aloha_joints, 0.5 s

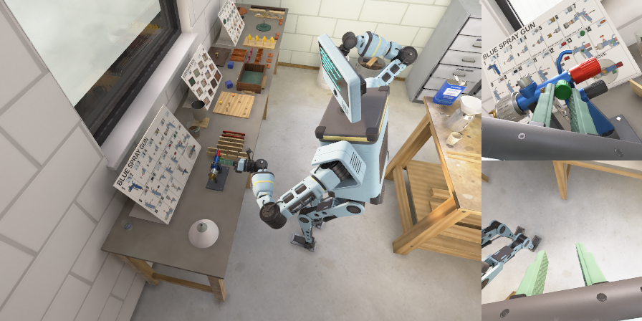R joints 78 125 -30 131 131 -80 158, 269 -415 1162, 26 21 -94, 65 -76 1, 40. L joints 65 51 -72 114 -37 -76 55, 588 297 954, 96 27 0, 20 -72 -67, 21. Torso joints 439. Base. Camera 120 1017 2079, 27 -54 -79, -89 -45 1
[1.139, 0.888, -1.264, 1.986, -0.642, -1.330, 0.968, 0.19, 1.363, 2.188, -0.526, 2.288, 2.289, -1.393, 2.761, 0.37, 0.439, 0.000, 0.000, 0.000]

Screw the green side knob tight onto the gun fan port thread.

[1.345, 0.915, -1.514, 1.990, -0.583, -1.401, -0.008, 0.13, 1.361, 2.186, -0.526, 2.287, 2.288, -1.393, 2.761, 0.37, 0.439, 0.000, 0.000, 0.000]
